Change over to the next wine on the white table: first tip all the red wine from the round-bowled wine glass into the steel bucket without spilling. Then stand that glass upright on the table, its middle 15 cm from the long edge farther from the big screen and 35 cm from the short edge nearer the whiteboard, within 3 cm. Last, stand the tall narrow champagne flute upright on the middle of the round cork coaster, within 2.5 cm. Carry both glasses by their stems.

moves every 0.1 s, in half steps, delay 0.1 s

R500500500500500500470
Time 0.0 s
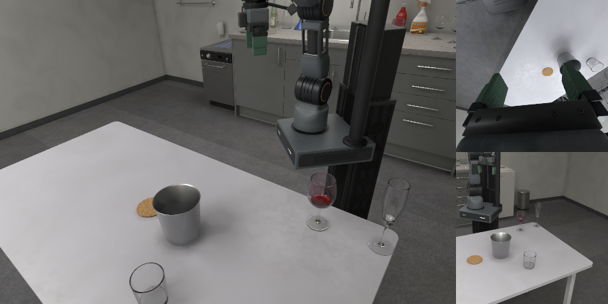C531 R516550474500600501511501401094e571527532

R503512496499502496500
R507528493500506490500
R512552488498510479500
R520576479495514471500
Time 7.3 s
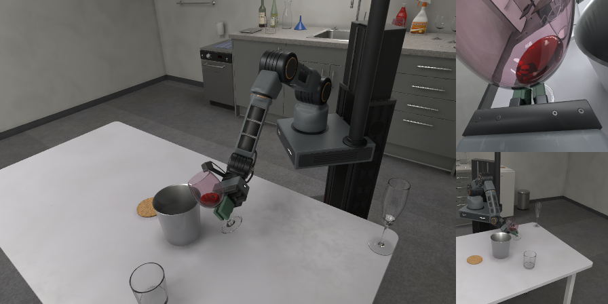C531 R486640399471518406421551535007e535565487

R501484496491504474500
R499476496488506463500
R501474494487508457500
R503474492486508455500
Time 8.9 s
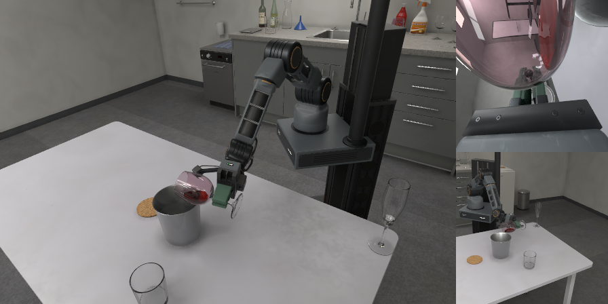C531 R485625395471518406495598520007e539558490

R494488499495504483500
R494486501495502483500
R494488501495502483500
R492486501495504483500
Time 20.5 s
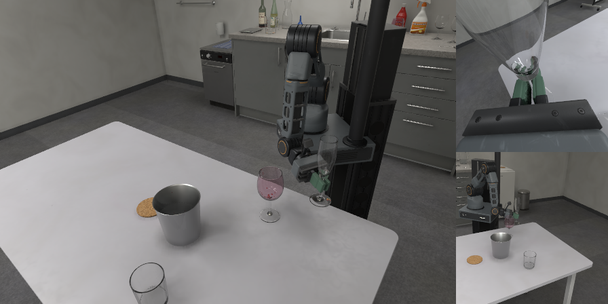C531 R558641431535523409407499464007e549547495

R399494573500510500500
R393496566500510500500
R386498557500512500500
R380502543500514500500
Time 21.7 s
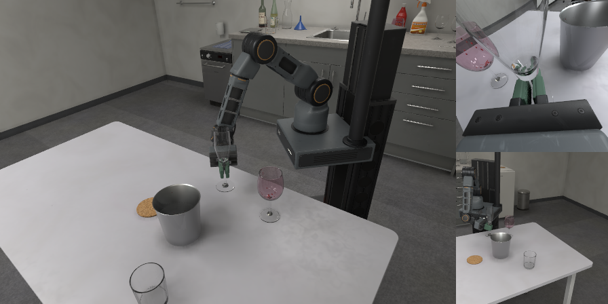C531 R481642449501522403400500499007e519559514

R373504483500522500500
R371502483500522500500
R373504485500524502500
R376506488500524502500
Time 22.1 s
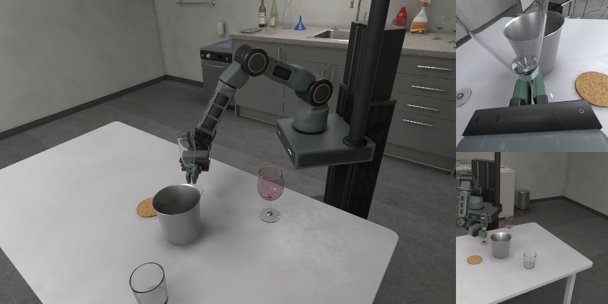C531 R453643445486523404401500515007e513570514

R378506488500522500500
R388510490500520500500
R404516491500516500500
R434520492500512500500
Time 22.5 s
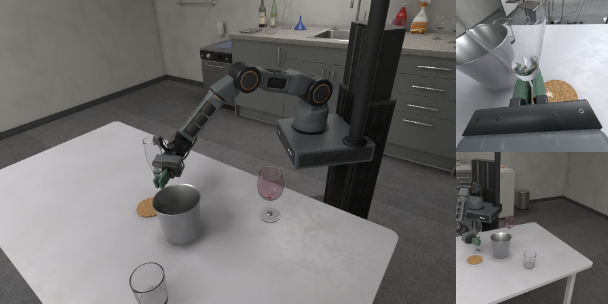C531 R428645443472523407404500529007e506587513

R462520495500508502500
R484512499
hold
R500500500
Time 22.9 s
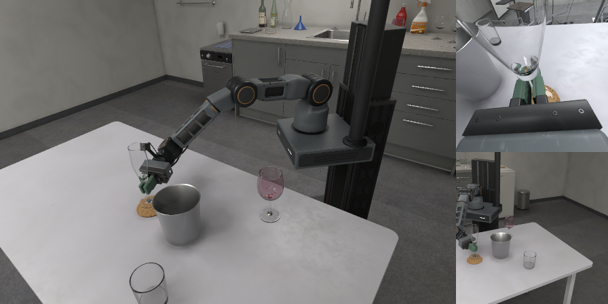C531 R421649442468523408406500533007e505594513

hold
hold
R500508498
R500516498498500498500
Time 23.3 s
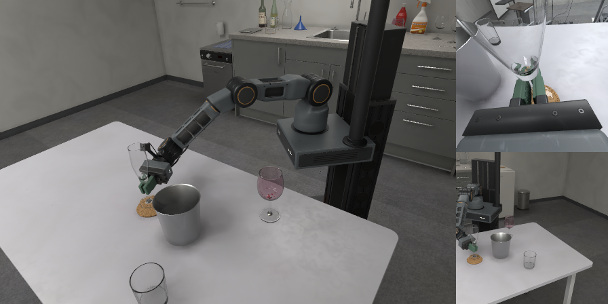C531 R421649442467523408406499533007e505594512

R500518498
R500518500
R500516500
R500510500
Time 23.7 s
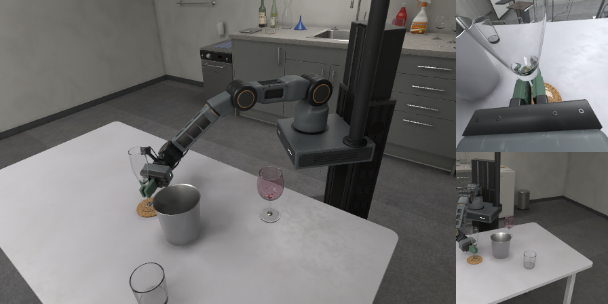C531 R421653442468523408406501533007e505598512

R500506500
hold
hold
R500502500502500500523
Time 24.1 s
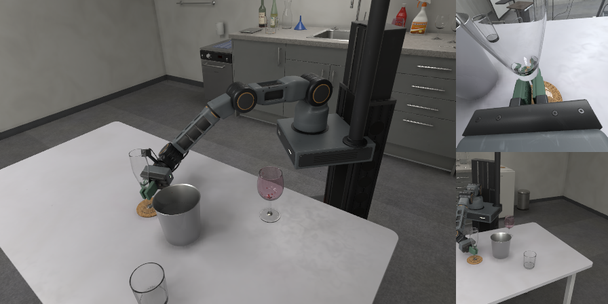C531 R420654442468522408406501533007e505599512

hold
hold
hold
hold
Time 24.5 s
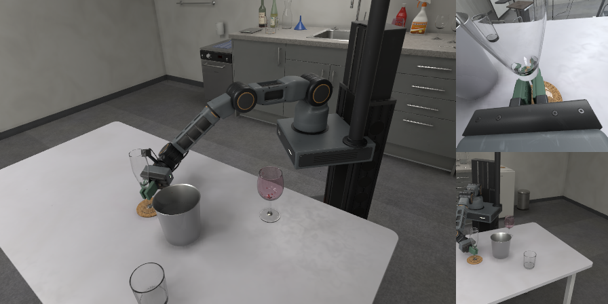C531 R421654442468523408406500533010e505599512

hold
hold
hold
R503498507500500500540
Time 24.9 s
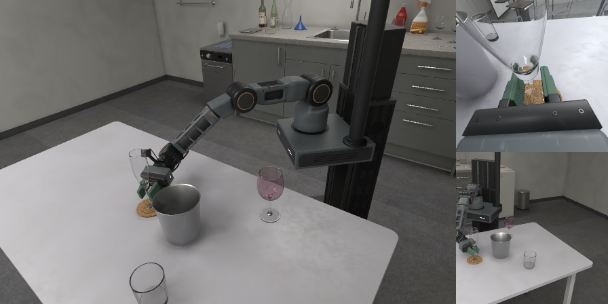C531 R420654442468523408406500533030e505599512

R507494519500500500540
R510490534500502500540
R516486548500500500540
R522480559500500500537
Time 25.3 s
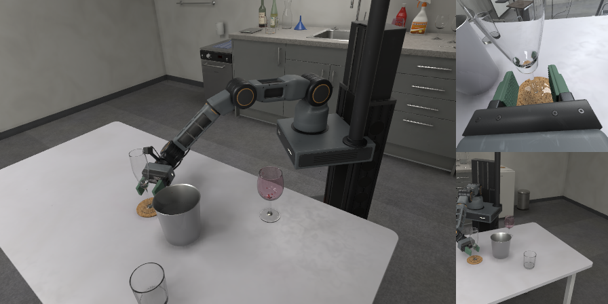C531 R422653447467523408406500534061e505591515

R524474567
R523468565
R519464554
R514466535
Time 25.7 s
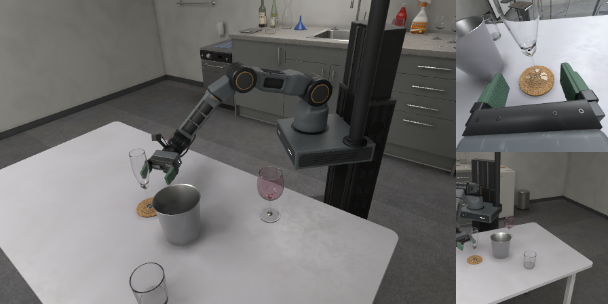C531 R427647461467523409406500534094e506578522

R507470519
R503480509
hold
hold
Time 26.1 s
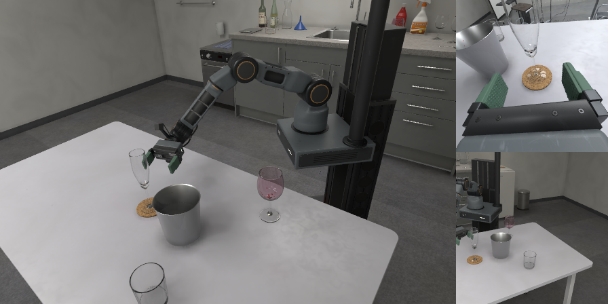C531 R429641465467523409406500534094e508574524

hold
hold
hold
hold
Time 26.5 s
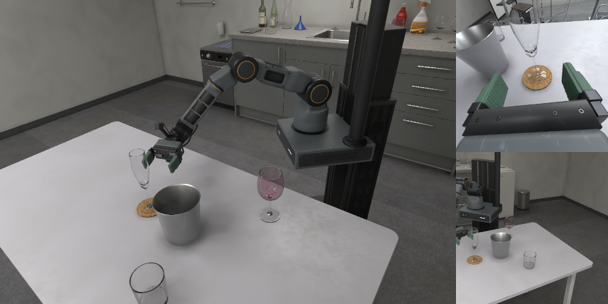C531 R429641465467523408406500534094e508574524

hold
hold
hold
hold
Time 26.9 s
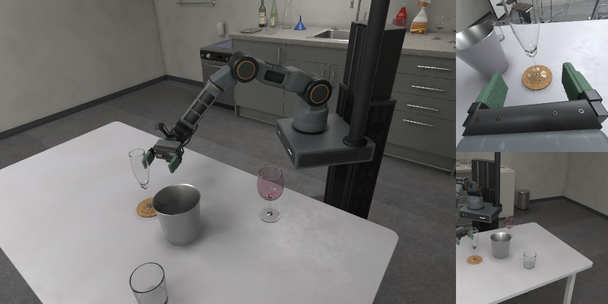C531 R429641465467523408406500534094e508574524

hold
hold
hold
hold
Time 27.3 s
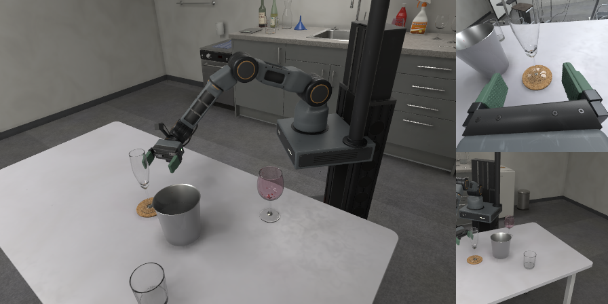C531 R429641465467523408406500534094e508574524

hold
hold
hold
hold
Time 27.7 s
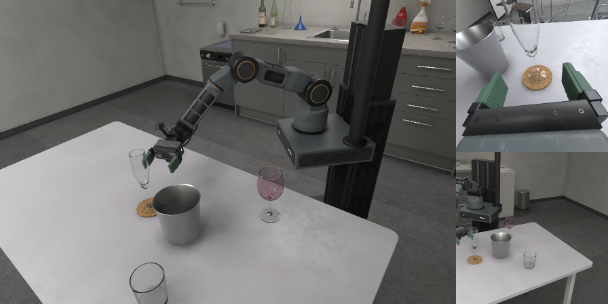C531 R429641465467523408406500534094e508574524

done
